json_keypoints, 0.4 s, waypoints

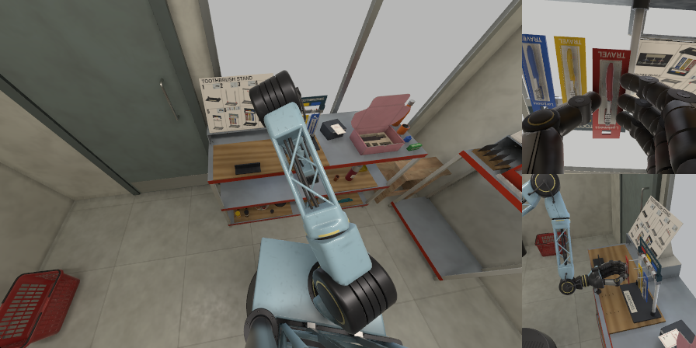R 771 131 166, 96 28 5, -28 96 -1, 21, tips 0 -23 175, 30 22 177, 0 22 177, -30 22 178. Base. Camera 12 213 843, 57 8 -82, 14 -99 0
{"arm": {"points": [656.0, 97.6, 159.5, 776.8, 111.4, 166.1, 765.1, 151.2, 165.8], "thumb": [0.0, -22.6, 174.8], "index": [30.3, 22.4, 177.4], "middle": [0.0, 22.1, 177.2], "ring": [-30.3, 22.0, 177.7]}, "base": [0.0, 0.0, 0.000]}

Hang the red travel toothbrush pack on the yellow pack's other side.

{"arm": {"points": [674.4, 92.1, 157.8, 791.6, 120.6, 164.3, 782.1, 146.4, 163.7], "thumb": [0.0, -14.1, 172.1], "index": [30.3, 17.7, 176.0], "middle": [0.0, 17.4, 175.6], "ring": [-30.3, 17.1, 176.4]}, "base": [-0.2, 0.0, 0.000]}
